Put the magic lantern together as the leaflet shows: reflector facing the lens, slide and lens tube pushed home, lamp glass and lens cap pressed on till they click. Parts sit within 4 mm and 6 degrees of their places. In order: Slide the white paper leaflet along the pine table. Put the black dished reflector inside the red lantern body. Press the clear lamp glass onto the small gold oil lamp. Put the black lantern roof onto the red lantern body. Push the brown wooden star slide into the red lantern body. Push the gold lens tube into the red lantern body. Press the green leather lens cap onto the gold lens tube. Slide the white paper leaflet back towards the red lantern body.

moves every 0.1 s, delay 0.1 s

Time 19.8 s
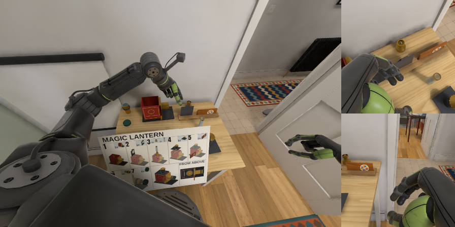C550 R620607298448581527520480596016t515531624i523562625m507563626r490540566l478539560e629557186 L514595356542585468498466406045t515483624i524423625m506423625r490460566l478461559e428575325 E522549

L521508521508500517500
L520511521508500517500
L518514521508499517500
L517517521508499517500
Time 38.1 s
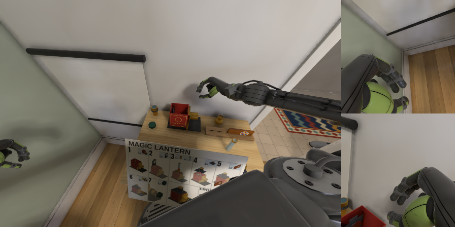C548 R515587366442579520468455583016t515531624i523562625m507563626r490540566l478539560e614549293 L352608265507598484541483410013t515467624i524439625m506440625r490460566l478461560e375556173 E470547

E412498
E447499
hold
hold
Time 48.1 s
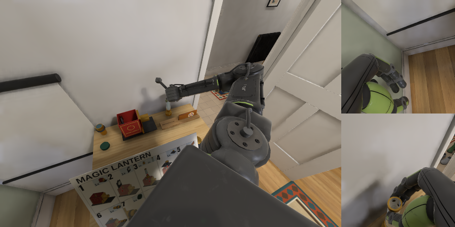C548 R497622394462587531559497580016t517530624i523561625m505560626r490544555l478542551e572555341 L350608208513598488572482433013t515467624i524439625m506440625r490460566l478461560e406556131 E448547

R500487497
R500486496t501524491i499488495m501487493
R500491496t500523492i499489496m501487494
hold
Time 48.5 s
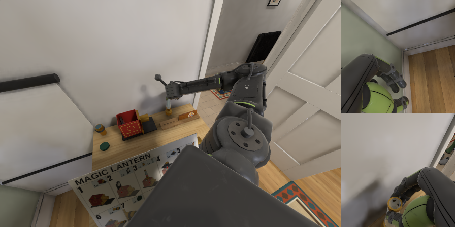C548 R497617393463588531560497580016t517530624i523562625m506560626r490544555l478542551e573555339 L350608207513598488572483433013t515467624i524439625m506440625r490460566l478461560e406556130 E448547

Rt501526491i498487496m499485493
Rt502529488i498486495m499484492
R500499498t502532486i498485494m498483491
hold
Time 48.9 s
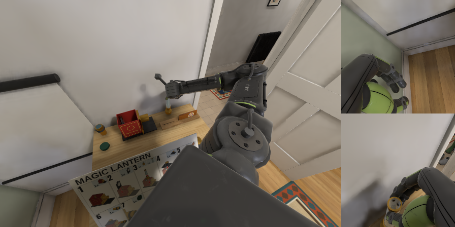C548 R498617393463588530560497580016t517530625i524561625m507561626r490544555l478542551e573555339 L350608207513598488572483433013t515467624i524439625m506440625r490460566l478461560e406556130 E448547

Rt502532487
Rt502531487i497485494
hold
hold
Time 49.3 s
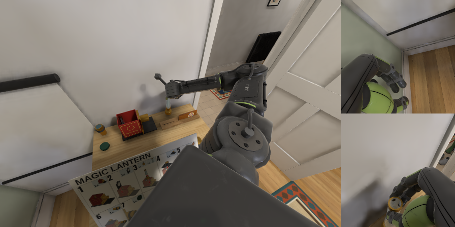C548 R497617393463588530560497580015t517531624i524561625m504560626r490544555l478542551e573555339 L350608207513598488572483433013t515467624i524439625m506440625r490460566l478461560e406556130 E448547

R496489495500496500500
R490478492500492500500
R483471487501487500500
R477468483501483500500
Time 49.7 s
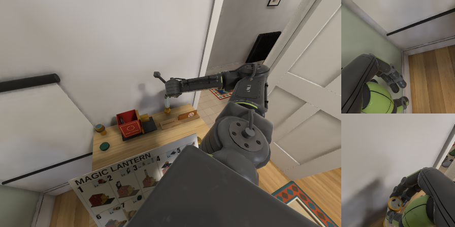C548 R494611391461588527553497585015t517531624i524561625m503560626r490544555l478542551e575555338 L350608207513598488572483433013t515467624i524439625m506440625r490460566l478461560e406556130 E448547

R473468482501482501500
R470469481500482501500
R469472480500482500500
R468474479501482500500
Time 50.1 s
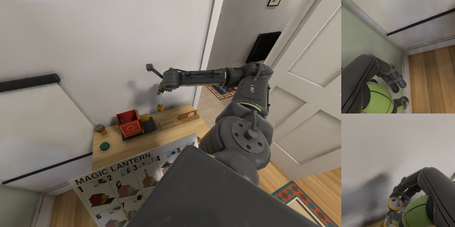C548 R482597383454587517528496596015t517531624i524561625m503560626r490544555l478542551e573553339 L350608207513598488572483433013t515467624i524439625m506440625r490460566l478461560e406556130 E448547

R467476478501482501500
R466478477501482501500
R465480476501482500500e479489510
R464483476501482500500e477485510
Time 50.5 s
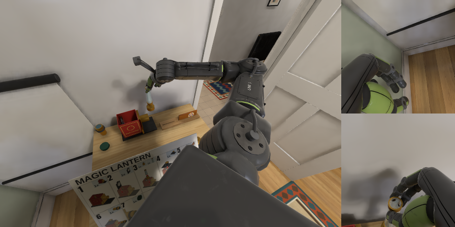C548 R467587374451587505500495600015t517531624i524561625m503560626r490544555l478542551e567550343 L350608207513598488572483433013t515467624i524439625m506440625r490460566l478461560e406556130 E448547

R463486476500482501500e476489510
R464490476500483500500e474493510
R467496478501485500500i497484494m502483491e475494509
R471501480501486501500e479495507
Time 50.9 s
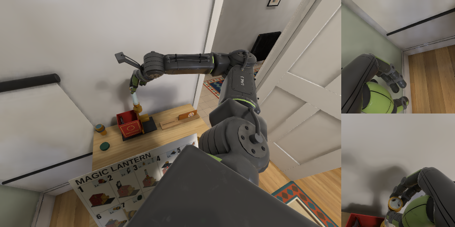C548 R451582364452588493474494596015t517531624i524561625m504560626r490544555l478542551e556545347 L351608207513598488572483433013t515467624i524439625m506440625r490460566l478461560e406556130 E448547

R479504484500489501500e484496504
R486504489500493500500e487498503
R494502494500497500500
hold
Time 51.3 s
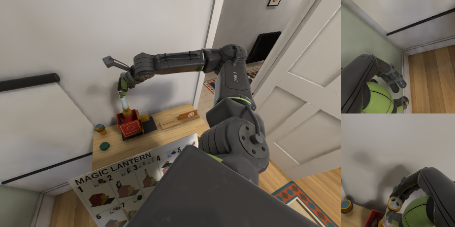C548 R442583359454588486460493592015t518531624i524561625m507561626r490544555l478542551e552543348 L351608207513598488572483433013t515467624i524439625m506440625r490460566l478461560e407556130 E448547

hold
R500500497
R500501497
R501505498501500498500
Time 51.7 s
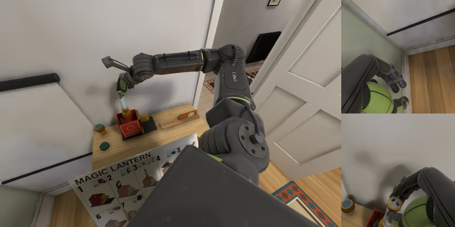C548 R442583359453587486460493592015t518531624i524561625m507561626r490544555l478542551e552543348 L351608207513598488572483433013t515467624i524439625m506440625r490460566l478461560e406556130 E448547

R502511499502500495500
R501522499
R500532498
R501537498
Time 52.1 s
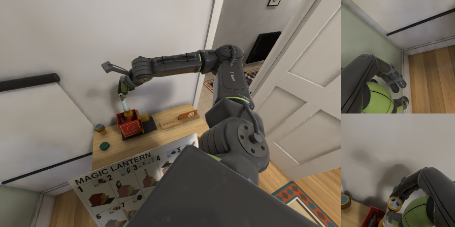C548 R442591359457590488460494591015t518531624i524561625m508561626r490544555l478542551e550545349 L351608207513598488572483433013t515467624i524439625m506440625r490460566l478461560e406556130 E448547

R501537498
R501536498
R501534497e492510503
R501527497e491507502 Le491504510
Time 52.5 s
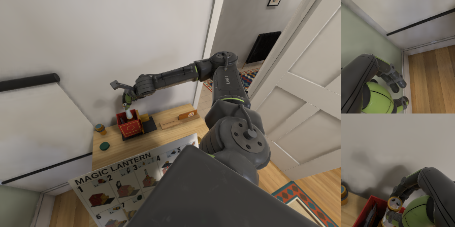C548 R443607359457590488460494591015t518531624i524561625m508561626r490544555l478542551e548551350 L351608207513598488572483433013t515467624i524439625m506440625r490460566l478461560e406555130 E448547

R500519498
R501515498
R501510497
R501509498t503531487
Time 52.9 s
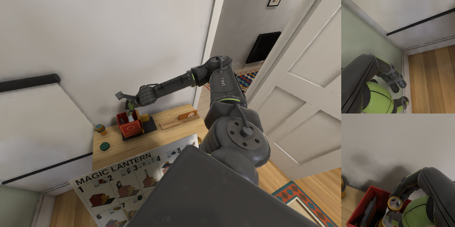C548 R443616359457590488460494591015t518531624i524561625m508561626r490544555l478542551e547553350 L351609207513598488572483433013t515467624i524439625m506440625r490460566l478461560e407556130 E448547

R500508498
R500505498
R501502498500500499500
hold
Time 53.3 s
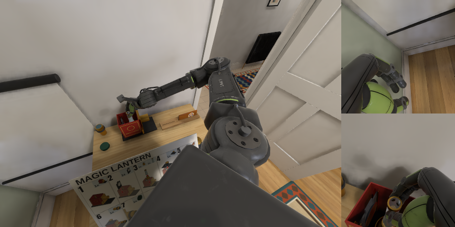C548 R442619359457589488460493591015t519530624i525561625m508560626r490544555l478542551e546554350 L351609207513598488572483433013t515467624i524439625m506440625r490460566l478461560e406556130 E448547

hold
R501501497t501524491i497488496m498486494
R501500497t500508498i499496499m499495498
Rt500499500i500501500m500501500
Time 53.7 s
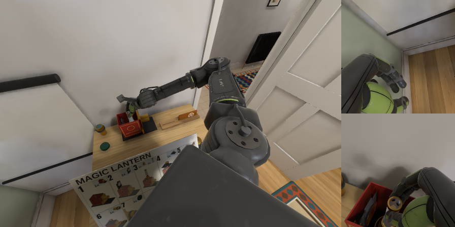C548 R443618359457590488460494591016t519530624i524562625m507561626r490544555l478542551e546554350 L351609207513598488572483433013t515467624i524439625m506440625r490460566l478461560e406556130 E448547

Rt500497500i500503500m501503500
R500500498t500495500i500505500m501505500
R500500498t498492500i500509500m500512499r500498504l501498503
Rt497494500i499507500m499509499l500499503
